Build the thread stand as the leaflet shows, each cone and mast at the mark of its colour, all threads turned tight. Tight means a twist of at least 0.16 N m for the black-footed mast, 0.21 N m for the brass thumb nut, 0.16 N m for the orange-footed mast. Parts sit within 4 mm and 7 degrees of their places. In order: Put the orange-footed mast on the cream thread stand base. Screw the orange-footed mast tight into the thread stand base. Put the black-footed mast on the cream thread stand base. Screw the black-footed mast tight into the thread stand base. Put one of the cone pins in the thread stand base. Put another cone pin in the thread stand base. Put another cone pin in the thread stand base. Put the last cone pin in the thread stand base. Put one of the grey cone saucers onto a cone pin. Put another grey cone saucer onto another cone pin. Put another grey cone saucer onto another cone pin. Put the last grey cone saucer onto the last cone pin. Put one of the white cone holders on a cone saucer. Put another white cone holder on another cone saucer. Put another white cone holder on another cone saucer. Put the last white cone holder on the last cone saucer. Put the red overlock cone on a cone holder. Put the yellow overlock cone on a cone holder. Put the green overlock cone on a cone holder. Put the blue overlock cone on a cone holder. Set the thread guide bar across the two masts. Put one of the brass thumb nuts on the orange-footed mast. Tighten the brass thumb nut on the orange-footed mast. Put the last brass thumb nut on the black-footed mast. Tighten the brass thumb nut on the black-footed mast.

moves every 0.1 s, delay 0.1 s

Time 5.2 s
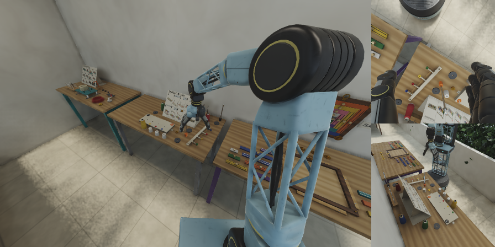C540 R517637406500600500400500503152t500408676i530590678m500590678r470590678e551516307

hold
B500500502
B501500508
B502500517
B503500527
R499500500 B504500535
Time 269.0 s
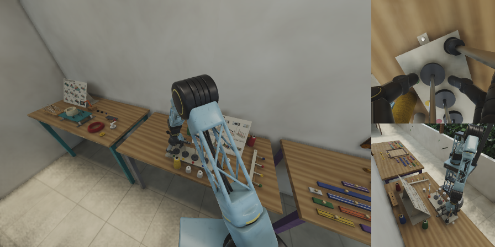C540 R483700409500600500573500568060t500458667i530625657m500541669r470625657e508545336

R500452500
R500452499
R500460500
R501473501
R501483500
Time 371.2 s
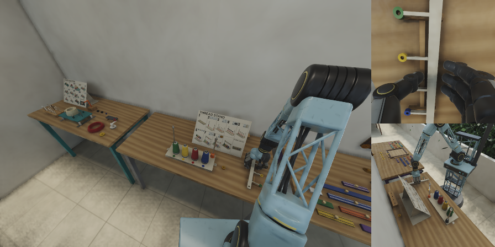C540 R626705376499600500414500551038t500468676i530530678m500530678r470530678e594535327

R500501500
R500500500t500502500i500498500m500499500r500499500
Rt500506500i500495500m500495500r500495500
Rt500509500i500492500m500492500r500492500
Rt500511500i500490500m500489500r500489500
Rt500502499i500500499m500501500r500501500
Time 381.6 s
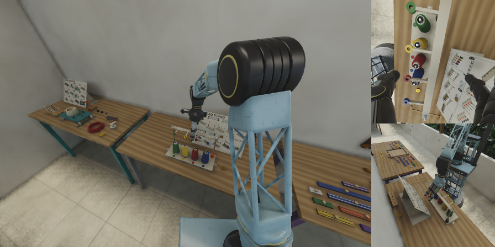C540 R520646411500600500522500598141t500416676i530625657m500581678r470621660e535520312

R549484487500470500500t500508500m500490500
R552484484500468500500t500507500m500490500
R551485479500468500500t500507500m500489500
R547485475500468500500t500507500m500489500
R543484470500468499500t500507499m500489500
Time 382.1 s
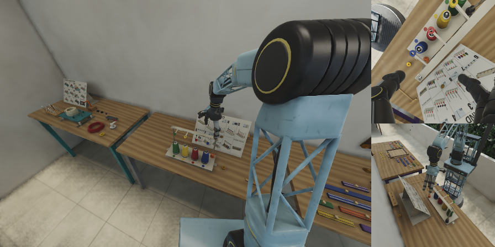C540 R546637403499600501465499594114t500428676i530625657m500564678r470621660e548513301

R539485466499467499500t500508499m500489500
R536487461499467499500t500508500m500488500
R533491459499467499500t500509500m500488500
R527501463499466500500t500509500m500488500
R521513470499466500500t500510500m500488500
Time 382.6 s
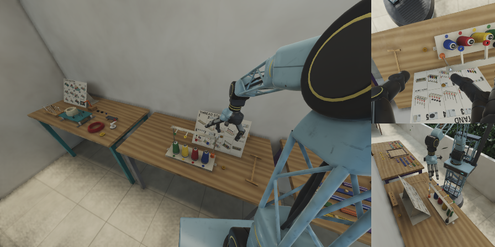C540 R566631383499600501416499555085t500438676i530625657m500547678r470621660e555508282

R515529479499465499500t500509500m500489500
R510542486500464499500t500509500m500489500
R505553493500465499500t500510500m500495500
R501559499500466500500t500511500m500495500
R500560500500466500500t500512500
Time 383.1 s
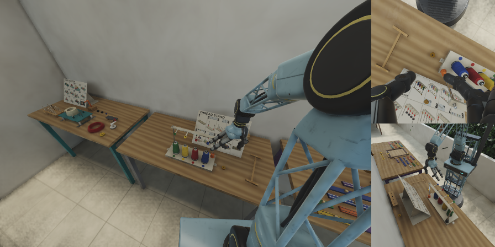C540 R572652374500600500400500491058t500452676i530625657m500533678r470621660e558508284

R500560500501466500500t500512500m500498500
R500560500501466500500t500501500m500498500
R499559500501467500500t500508498i500496503m500486496r500501499
R500552500501471500500t500502500i500500501m500500501r500504497
R500543499501476500500t500505500i500501499m500503501
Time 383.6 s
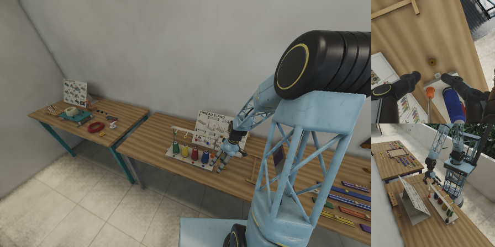C540 R572684374499600499425499434038t500463675i530623658m500524676r470620661e564517309

R499531500501483500500t500503501
R500519501501489500500
R500509500501495500500t500502500
hold
hold
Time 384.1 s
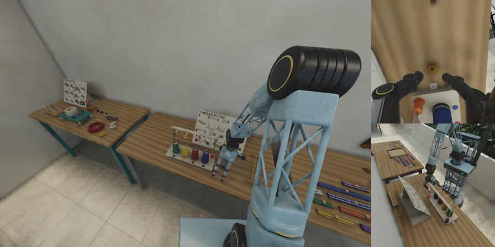C540 R572696374499600500443499418040t500467676i530625657m500530678r470625657e570524321

R500499500500500500500
R500500500
R501505500
R501511500
R501517500e496510516
R500521500e496512519
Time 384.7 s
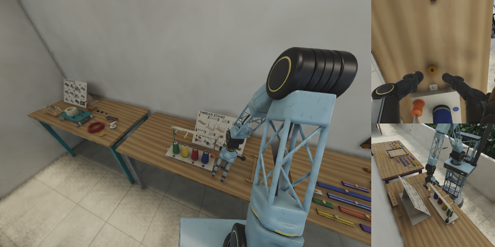C540 R572699374499600500443499418040t500467676i530625657m500530678r470625657e570525323

R499518501e499511516
R500513500e501508511
R500506500e500503505
R500502499e500501501
hold
